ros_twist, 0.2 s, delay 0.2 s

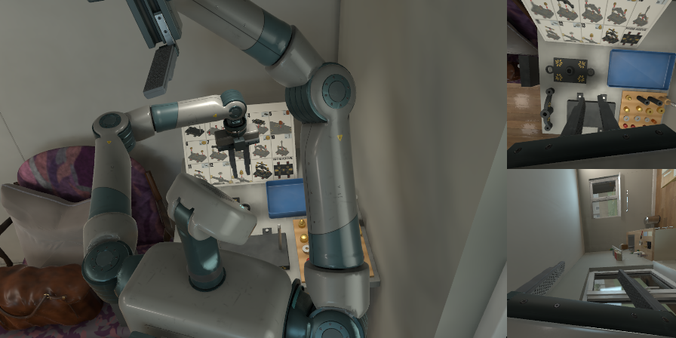R -2 -8 1904, -93 -35 8, 0 -25 -97, 128. L 655 171 1096, 1 0 -100, 54 -84 1, 30. Base. Camera -408 -298 2119, 70 28 -66, 31 -95 -7

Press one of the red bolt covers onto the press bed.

right_twist: {linear: {x: 0.004, y: -0.012, z: 0.000}, angular: {x: 0.00, y: 0.00, z: 0.00}}
right_gripper: {position: 0.128}
left_twist: {linear: {x: 0.002, y: -0.007, z: 0.000}, angular: {x: 0.01, y: 0.00, z: 0.00}}
left_gripper: {position: 0.030}
cmd_vel: {linear: {x: -0.057, y: -0.111}, angular: {z: -0.36}}
